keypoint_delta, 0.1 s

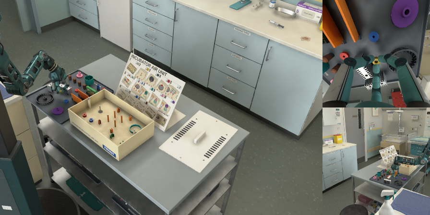R -551 1244 1600, 0 100 0, -100 0 -9, 13, tips 0 -14 151, 12 7 151, -14 8 152. Base. Camera 1308, 3 65 76, 100 -4 0

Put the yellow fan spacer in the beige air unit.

R528460492486499497512499502t500514493i482489488m519488488 B500500500
